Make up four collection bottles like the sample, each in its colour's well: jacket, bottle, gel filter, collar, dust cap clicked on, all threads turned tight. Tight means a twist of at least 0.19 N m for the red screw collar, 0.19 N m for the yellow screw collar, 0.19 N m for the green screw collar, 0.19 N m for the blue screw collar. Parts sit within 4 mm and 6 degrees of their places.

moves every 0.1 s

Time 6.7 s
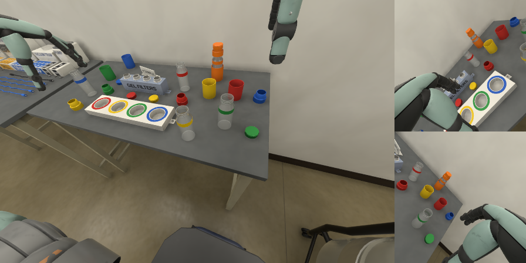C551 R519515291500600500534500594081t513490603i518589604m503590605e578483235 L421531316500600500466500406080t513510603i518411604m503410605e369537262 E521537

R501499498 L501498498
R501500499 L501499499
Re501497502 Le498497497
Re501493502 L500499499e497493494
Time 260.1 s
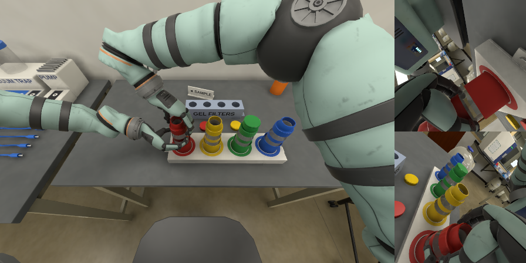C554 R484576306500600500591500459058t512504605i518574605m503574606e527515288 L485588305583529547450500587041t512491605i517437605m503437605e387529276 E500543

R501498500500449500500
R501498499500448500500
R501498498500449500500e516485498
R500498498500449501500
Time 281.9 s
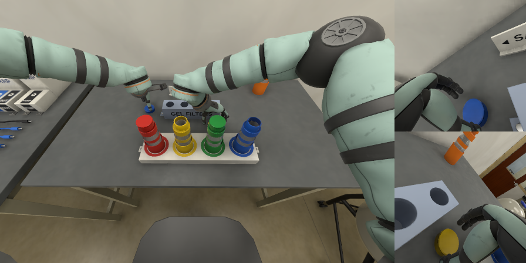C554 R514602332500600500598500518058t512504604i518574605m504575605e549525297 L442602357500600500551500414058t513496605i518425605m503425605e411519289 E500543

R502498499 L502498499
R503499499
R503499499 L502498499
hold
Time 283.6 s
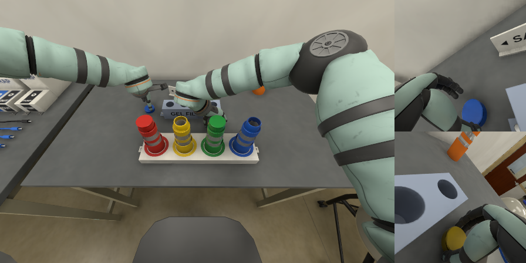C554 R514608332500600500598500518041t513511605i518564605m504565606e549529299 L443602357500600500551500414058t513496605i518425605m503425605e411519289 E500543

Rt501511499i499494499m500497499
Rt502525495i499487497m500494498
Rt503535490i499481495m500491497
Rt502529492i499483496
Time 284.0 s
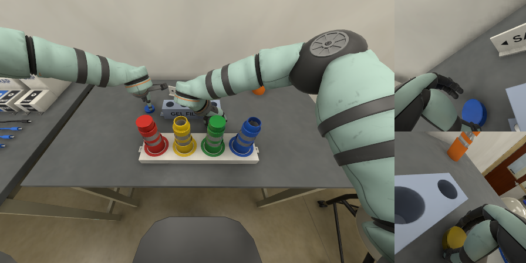C554 R514608332500600500598500518037t513514604i518563605m504565605e549529298 L443602357500600500551500414058t513496605i518425605m503425605e411519289 E500543

Rt501523495i499485497
hold
R501494499t501523494
R501487499
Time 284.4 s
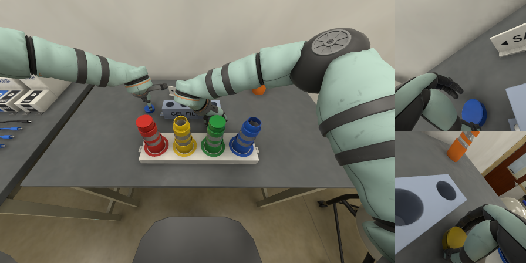C554 R514606332500600500598500518037t513514605i517563605m503564605e549528298 L443602357500600500551500414058t513496605i518425605m503425605e411519289 E500543

R501473498
R500461498
R498454496500496500500
R495452494500490500500e503471489
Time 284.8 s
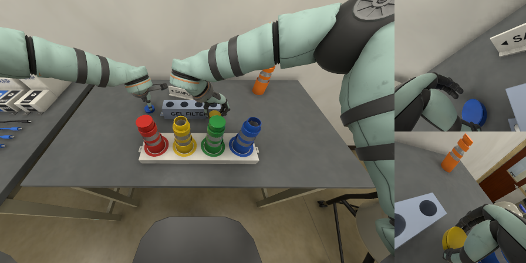C554 R513589332500600500597500523037t512514604i517563605m503564605e550517295 L443602357500600500551500414058t513496605i518425605m503425605e411519289 E500543

R489451488500479500500t502525494i500484496m500490497e506470487
R483452482500470500500t502528492i500482495m500489497e507467483
R480454478500466500500t503531490i500480494m501488496
R477455475500464500500t503532489i499479494m501487496
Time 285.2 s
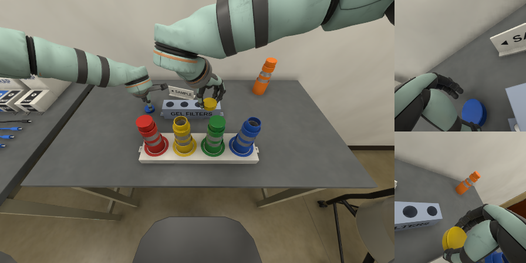C554 R505569324500600501577500564037t512514604i519562605m504564605e554502287 L443602357500600500551500414058t513496605i518425605m503425605e411519289 E500543

R474461472499463500500
R471470470499463500500
R468484468500465500500
R468496468500469500500
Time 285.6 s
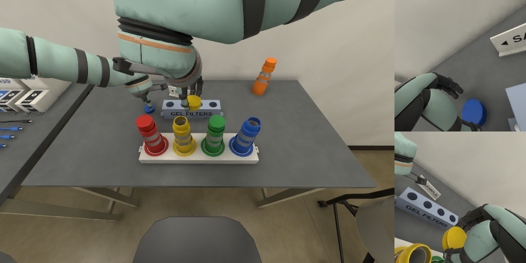C554 R492559310501600501531499595037t512514604i518562605m504564605e556494281 L443602357500600500551500414058t513496605i518425605m503425605e411519290 E500543

R477501476499480501500
R487502486499490501500
R495501494499496501500t503529492i499481495m500488497
Rt502523495i499485497m500491498
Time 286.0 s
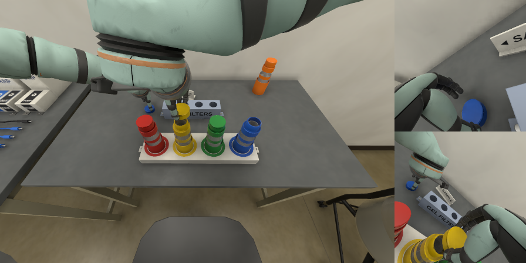C554 R486559305500600500517500599037t512514604i518562605m504564605e554494281 L443602357500600500551500414058t513496605i518425605m503425605e411519290 E500543

R501499499
hold
Rt503524494
R500499499 L500500498
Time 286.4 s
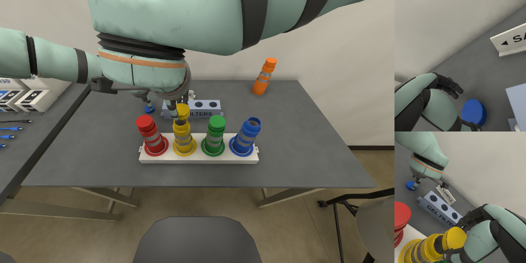C554 R486559305500600500517500599037t512514604i518562605m503564605e555494281 L443602357500600500551500414058t513496605i518425605m503425605e411519290 E500543

R499500499 L500503497
R498504500 L500509497
R498508500 L501512498t500497500i500503500m500503500
R499512499 L501509499t500495500i500505500m500505500
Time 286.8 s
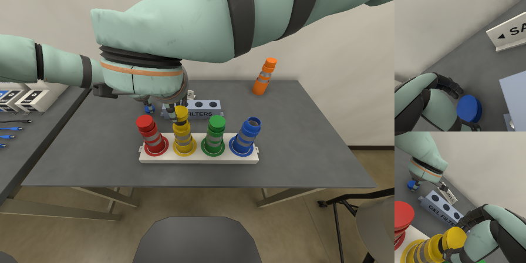C554 R485562306500600500517500599037t513514604i518562605m503564605e553495282 L443607356500600500551500414055t513494605i518427605m503427605e411521290 E500543

R501515499 L500505499m500505500
R501515499 L500501499t500496500i500505500m500505500
R501513498 Lt500496500i500505500m500505500
R501509498 Lt500496500i500505500m500505500
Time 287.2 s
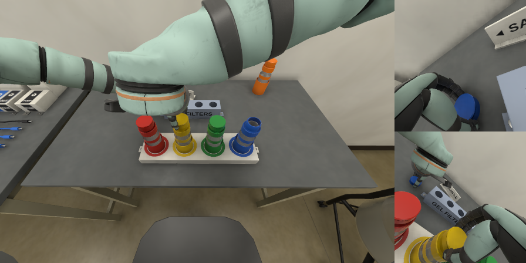C554 R485569305500600500517501599037t513514604i518562605m503564605e551498285 L443608356500600500551500414043t513489605i518433605m504433605e411522291 E500543

R501505499 Lt500496500i500505500m500505500
R501504499 Lt500496500i500505500m500505500
R501507499t502525494i499484496m500490498 Lt500499500i500501500m499500500
R501510499t503528492i499482495m500489497 L501499499t501487498i499507499m500503499
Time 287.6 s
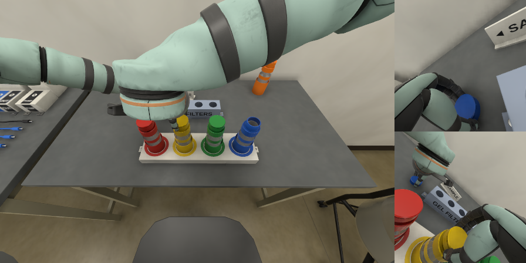C554 R485571306499600500517500599037t513514604i518562605m503564605e551500286 L443608357500600500551500414040t513489605i518436606m503436605e411522291 E500543

R501511499t503531491i499480495m501488497 Lt502474494i499515497m500507498
R501511499t503532490i499480494m501488497 Lt503467490i499521494m501510497
Lt502469491m501511497
Lt502468490i499523493m501513496
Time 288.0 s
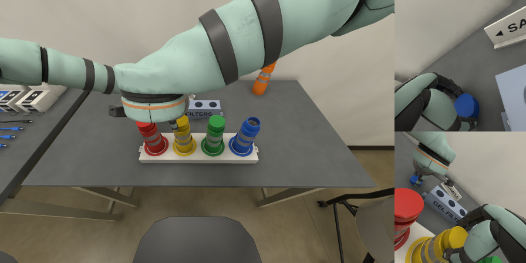C554 R485571306499600501517499599036t513514604i518562605m503563604e550500286 L443608357500600500551500414037t513486604i518437605m503436605e411523292 E500543

hold
R502504499 Li499522494
R502500498
R501498498
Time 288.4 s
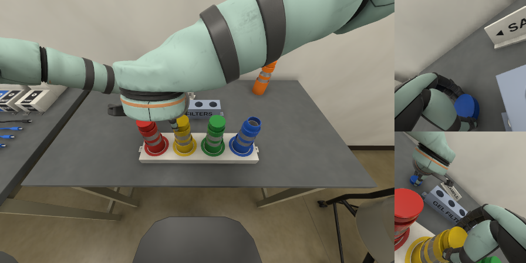C554 R485571306500600500517500599036t513514604i518561605m503563605e551499285 L443608357500600500551500414036t512486605i518437605m504437605e411522291 E500543

R501496498t501525493i500485496m500491498
R502496498500500500500t500509499i500495499m500497499
R502496499t500499500i500501500m500501500
R501497499t500499500i499501500
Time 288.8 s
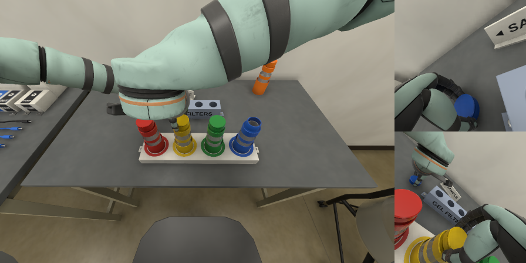C554 R485570305500600500517500599040t513512605i518563605m503565605e551499285 L443608356500600500551500414036t512486605i518437605m504437605e411522291 E500543

Rt500499500i500502500m500502500
Rt500499500i500502500m500502500
Rt500495500i500506500m500506500 Lt504467489m500512497
Rt500494500i500507500m500507500
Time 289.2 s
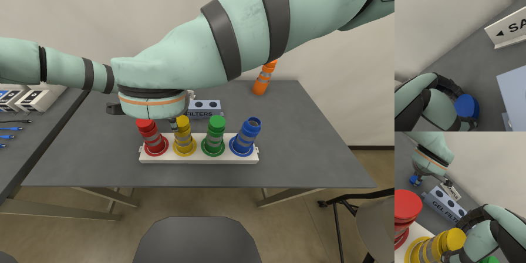C554 R485570305500600500517500599045t513510605i518566605m503568605e551499285 L443608356500600500551500414036t512486604i518437605m503437605e411522291 E500543

Rt500496500m501504500
Ri500503500m501502500
hold
R501498499
R501493499t500501500
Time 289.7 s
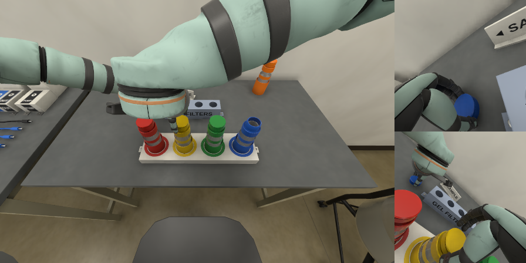C554 R485569305500600500517500599054t513506605i518572605m504572605e551499285 L443608356500600500551500414036t513486604i518437605m503437605e411522291 E500543

R501487499
R505478501e509495497 L501497499
R512473505500501500500 L501494499
R525480514500502500500 L502483498500501500500
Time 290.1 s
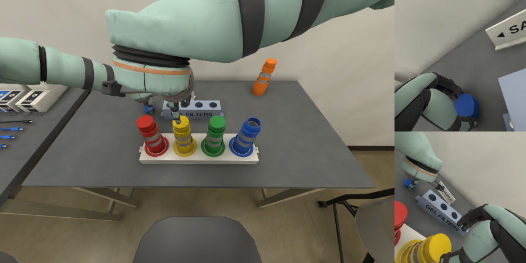C554 R489561308500600500518500598053t513506605i518572605m504572605e556496283 L443607357500600500551500414036t513486604i518437605m503437605e412522291 E500543

R537490521500502500500 L505471496
R544496525500503500500 L515462491500503500500
R547498527500503500500 L525458486500505500500
R547499527500503499500 L532459482500506500500
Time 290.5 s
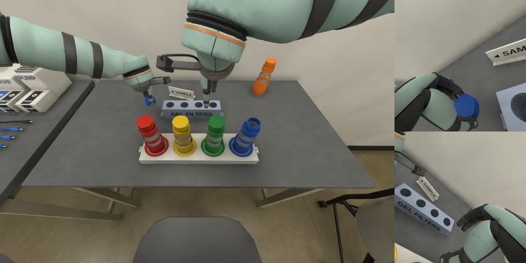C554 R508559320500600499522501598053t513506605i518572605m504572605e572497281 L450590352500600500546500411036t513486604i518437605m503437605e411513287 E500543

R546499526501503499500 L536461479500507500500
R546498526501503500500 L536462478500508500500
R546499527500503500500 L536462479499508500500
R545499527500503499500 L537463479499508500500
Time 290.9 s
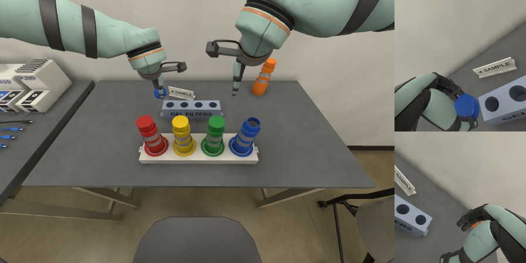C554 R528560332500600499526501597053t513507605i518572605m504572605e588501278 L466574343500600500535500406036t513486604i518437605m503437605e416502283 E500543

R545498527501504499500 L537464479499508500500
R545499527501504500500 L538467478500508500500
R545498526501503500500 L540471477500508500500
R544499525500503500500 L543481475499509500500
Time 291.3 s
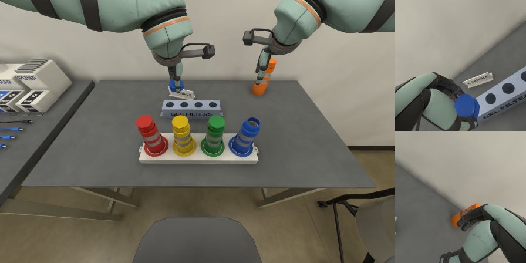C554 R549559345500600500531501595053t513507605i518572605m504572605e598506274 L484561334500600500522500403036t513486604i518437605m503437605e424495279 E500543

R540498524500503500500 L545491473500510500500
R529499517501502499500 L546497473500510499500
R516498509 L545499474499510499500
R506498504 L545498473500510500500
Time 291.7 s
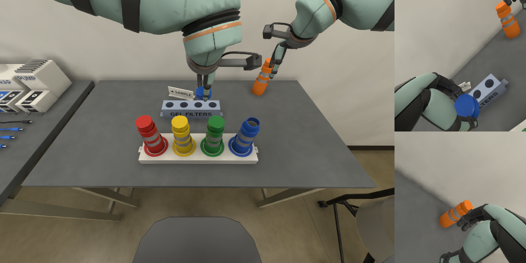C554 R560560352500600500533500594053t513507605i518572605m504572605e601509273 L505560322499600500507500400036t513486604i518437605m503437605e436492279 E500543

L545498473500510499500
L545499473500510499500
L545499473500510499500
L543499474500510499500
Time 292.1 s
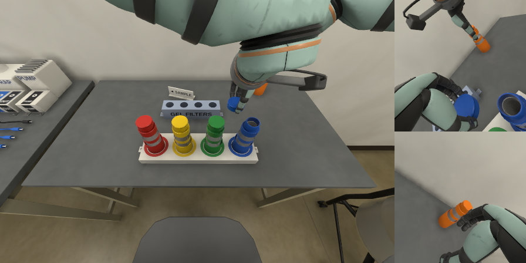C554 R560560352500600500533500594053t513507605i518572605m504572605e601509273 L526560311500600500492500400036t513486604i518437605m503437605e451492278 E500543

L539499477500509500500
L527498483500506499500
L514498490500504499500
L504499496
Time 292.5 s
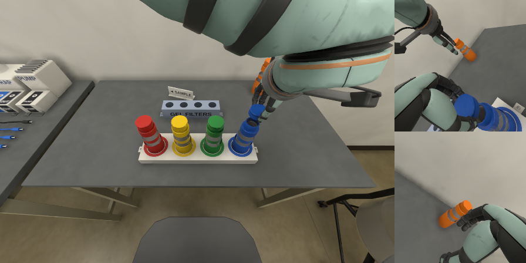C554 R560560352500600500533500594053t513507605i518572605m504572605e601509273 L536560305499600500484500401036t513486604i518437605m503437605e460493277 E500543

hold
hold
hold
hold
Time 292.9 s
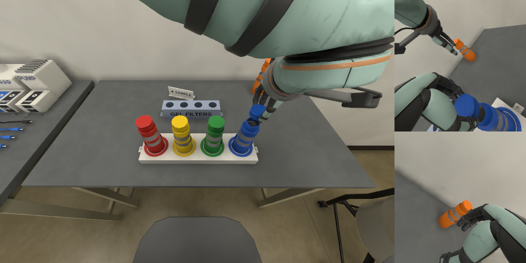C554 R560560352500600500533500594053t513507605i518572605m504572605e601509273 L537560305500600500483500401036t513486604i518437605m503437605e461493276 E500543

Lt502468489m501513496
R498498498 L498498499
R497498498 L497498499
hold
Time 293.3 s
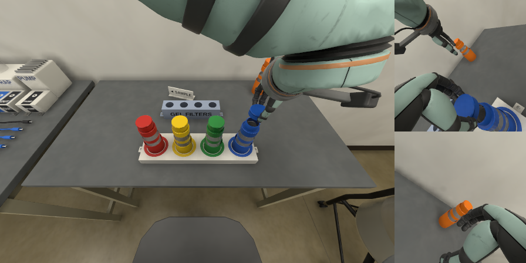C554 R559560352500600500533500594053t513507605i518572605m504572605e601509273 L536560305500600500483500401036t512486604i518437605m503437605e460493277 E500543

hold
hold
L500501499
L500504499
R499498499 L499510499
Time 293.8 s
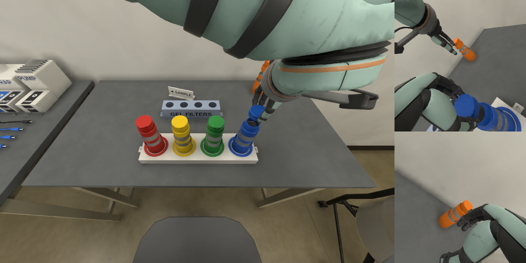C554 R559560352500600500533500594053t513507605i518572605m504572605e601509273 L536561305500600500483500401036t512486604i518437605m503437605e461494277 E500543

L498515499
L499516500
L499516499
L499512498
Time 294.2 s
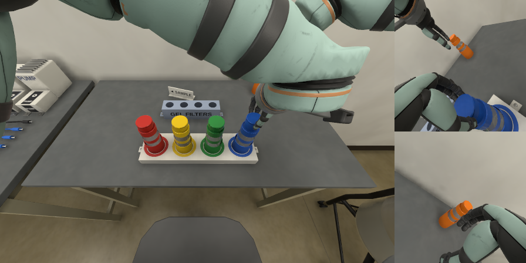C554 R559560352500600500533500594053t513507605i518572605m504572605e601509273 L536568305500600500483500401036t512486604i518437605m503437605e462497279 E500543

L499506499
L499505499
L499507499
L499509499
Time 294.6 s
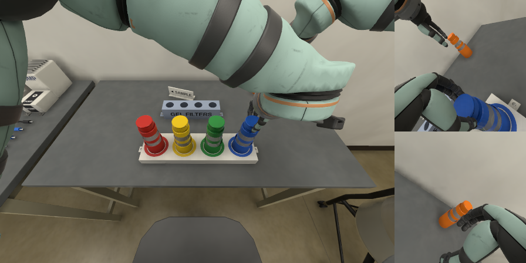C554 R559559352500600500533500594053t513507605i518572605m504572605e601509273 L537571305500600501483501401036t512486604i518437605m503437605e463498280 E500543

L499510499
L499511499
L498511499
hold
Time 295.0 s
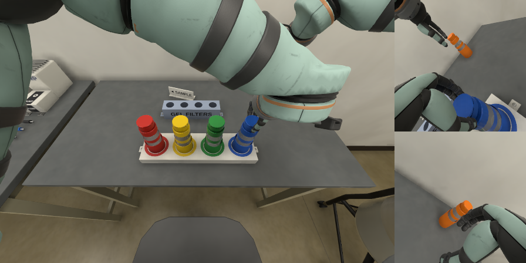C554 R560560352500600500533500594053t513507605i518572605m504572605e601509274 L537572306500600501483501401036t512486604i518438605m503437604e464499281 E500543

hold
L498505498
L498500498
L499498498
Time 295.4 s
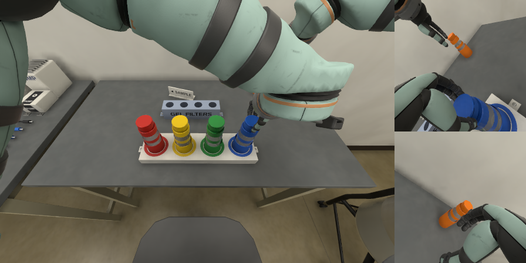C554 R559560352500600500533500594053t513507605i518572605m504572605e601509273 L537571305500600500483500401036t512486604i518438605m503437604e463498280 E500543

L499497498t503475494i499516496m500509498
L498496498t501491499i500506499m500503499
Lt500501500i500499500m500499500
hold
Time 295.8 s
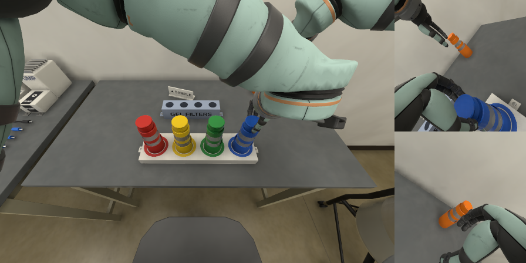C554 R559559352500600500533500594053t513507605i518572605m504572605e601509273 L536570305500600500483500401040t512489604i518436605m503436605e463498279 E500543

Lt500501500i500498500m500498500
Lt500501500i500498500m500498500
L499498499t500505499i500494500m500494500
Lt500506500i500492500m500492500
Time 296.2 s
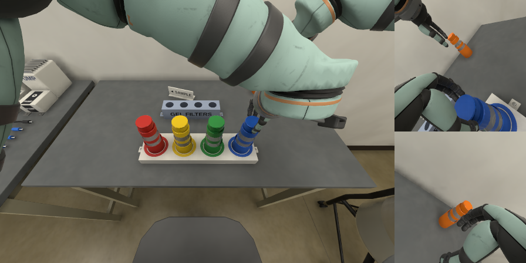C554 R559559352500600500533500594053t513507605i518572605m504572605e601509273 L536570305500600500483500401047t512492604i518432605m503432605e463498279 E500543

Lt501504500i500495500m500495500
hold
hold
L499496499t500499500
L498493499
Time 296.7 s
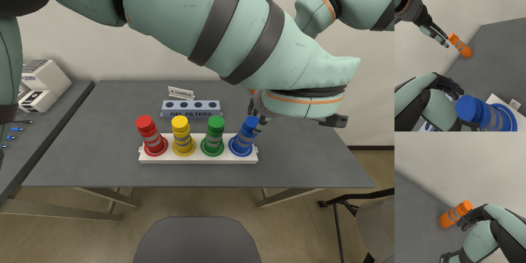C554 R559560352500600500533500594053t513507605i518572605m504572605e601509273 L536569305500600500483500401053t513494604i518428605m503428605e463497279 E500543

L494486499500498500500
L487479499500495500500
L472476498500491500500
L458475498500486500500
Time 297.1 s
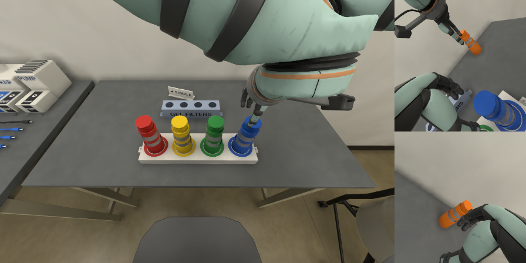C554 R559560352500600500533500594053t513507605i518572605m504572605e601509273 L527561305500600500494500400053t513494604i518428605m503428605e457492277 E500543

L451475499500483500500
L449476499500481500500
L448477498500481501500
L448478498499481501500
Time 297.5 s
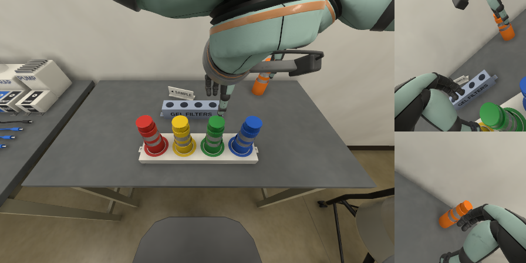C554 R560560352500600500533500594053t513507605i518572605m504572605e601509273 L506551304501600500522500402053t513494604i518428605m503428605e442484271 E500543

L447484499500481501500
L446490498500480501500
L445495498499480501500e465502493
L444499499500480501500e465505495
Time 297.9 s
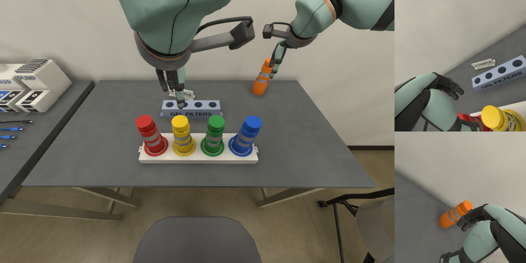C554 R560559352500600500533500594053t513507605i518572605m504572605e601509273 L482547304501600500549499413053t513494604i518428605m503428605e426482265 E500543

L445503499500480501500e466508496
L445505498500480501500e466511497
L445507498500480501500
L446507498499480501500
